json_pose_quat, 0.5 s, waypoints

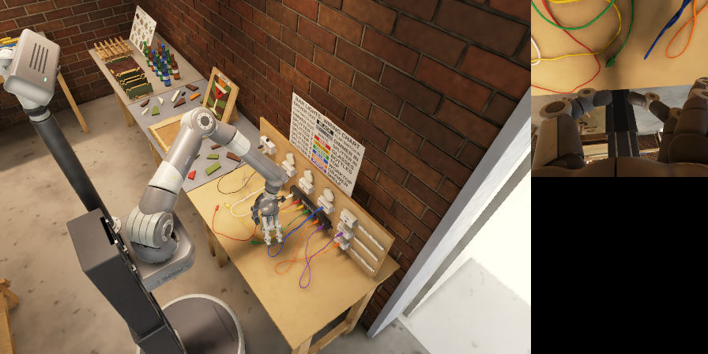R 490 27 979, -37 -9 -92, -4 -99 11, 24, tips 0 -24 158, 30 122 159, 0 23 160, -30 122 160. Base. Camera 19 -713 2280, 38 56 -74, 83 -56 0
{"arm": {"position": [0.490, 0.027, 0.979], "rotation": [0.051, 0.981, -0.030, -0.187], "gripper": 0.024, "thumb": [0.000, -0.024, 0.158], "index": [0.030, 0.122, 0.159], "middle": [0.000, 0.023, 0.160], "ring": [-0.030, 0.122, 0.160]}, "base": [0.000, 0.000, 0.000]}

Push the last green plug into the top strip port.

{"arm": {"position": [0.479, 0.028, 0.905], "rotation": [-0.029, 0.920, -0.317, -0.227], "index": [0.030, 0.126, 0.156], "ring": [-0.030, 0.125, 0.156]}}
